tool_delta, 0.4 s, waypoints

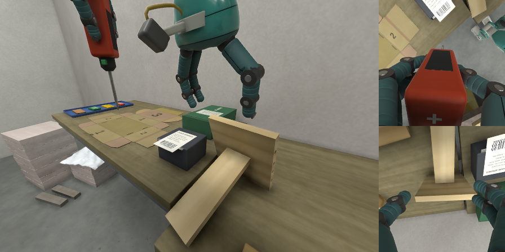R 48 48 229, 28 93 25, -66 0 75, 92, tips 0 -55 146, 12 54 147, -12 54 146. L -173 -67 309, 3 100 4, 15 4 -99, 35, tips 0 24 144, 12 -28 146, -12 -28 146. Base. Head 36 22. Camera 1068, 0 38 93, 100 0 0

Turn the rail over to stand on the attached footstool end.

R499499501500500500501t500500500i500500500m500500500 L502500499500500500485t500455471i500538484m500539483 B497507500
